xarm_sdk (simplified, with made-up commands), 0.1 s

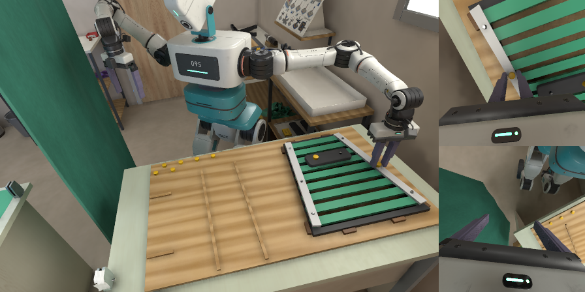R 311 -250 266, 0 0 -100, 0 100 0, 128. L 122 719 58, 0 0 -100, 50 -87 0, 27. Base. Camera 928 592 724, -64 -43 -64, -49 87 -10
right.set_servo_cartesian([310.6, -249.5, 266.0, 179.9, 0.0, 180.0])
right.set_gripper_position(850)
left.set_servo_cartesian([122.1, 718.6, 58.3, -179.9, -0.2, 29.9])
left.set_gripper_position(178)
base.move(0.0, 0.0, 0.0)

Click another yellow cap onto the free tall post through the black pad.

left.set_servo_cartesian([122.0, 718.6, 59.3, -180.0, -0.1, 30.0])
left.set_gripper_position(218)
base.move(0.0, 0.1, 0.0)
